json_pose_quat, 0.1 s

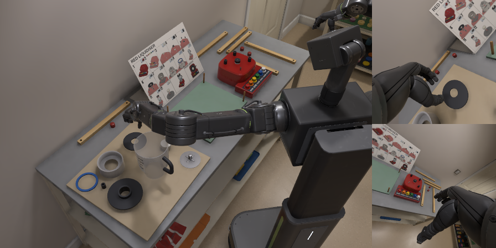R 449 -153 1286, 0 0 -100, 94 35 0, 81, tips 13 -10 103, 18 89 104, 3 90 105, -11 90 102, -24 88 86. L 317 655 1006, 4 2 -100, -84 -54 -5, 32, tips 12 -17 104, 20 -61 106, 5 -62 105, -9 -34 56, -18 -33 50. Base. Camera -658 556 2051, 67 -8 -74, -13 -99 -1
{"right": {"position": [0.449, -0.153, 1.286], "rotation": [0.000, -0.571, -0.821, 0.000], "gripper": 0.081, "thumb": [0.013, -0.010, 0.103], "index": [0.018, 0.089, 0.104], "middle": [0.003, 0.090, 0.105], "ring": [-0.011, 0.090, 0.102], "little": [-0.024, 0.088, 0.086]}, "left": {"position": [0.317, 0.655, 1.006], "rotation": [0.018, -0.877, 0.480, -0.016], "gripper": 0.032, "thumb": [0.012, -0.017, 0.104], "index": [0.020, -0.061, 0.106], "middle": [0.005, -0.062, 0.105], "ring": [-0.009, -0.034, 0.056], "little": [-0.018, -0.033, 0.050]}, "base": [0.000, 0.000, 0.000]}

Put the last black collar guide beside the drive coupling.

{"left": {"position": [0.264, 0.706, 0.993], "rotation": [0.011, -0.911, 0.413, -0.007], "thumb": [0.013, -0.017, 0.105], "middle": [0.005, -0.061, 0.106], "ring": [-0.009, -0.033, 0.056], "little": [-0.017, -0.033, 0.049]}}
